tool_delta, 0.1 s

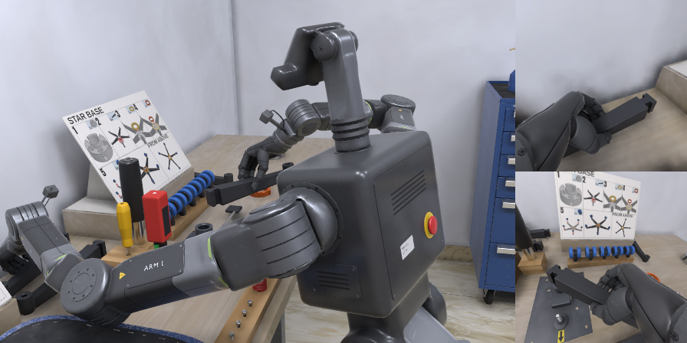R -40 436 1200, -32 91 -28, -64 1 77, 27, tips 17 27 124, 21 70 125, 4 68 125, -12 66 121, -28 65 109. L -563 562 1055, 14 88 46, 96 0 -29, 27, tips 16 -26 124, 21 -69 125, 4 -68 125, -12 -66 122, -28 -64 109. Base. Camera 591, -1 32 95, 100 4 0

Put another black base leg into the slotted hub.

R500500499500500500485t501531487i500484496m500489496r500495499l500500500 L500500500500500500485t502468487i500515496m500509497r501506498l500500500 B500500500
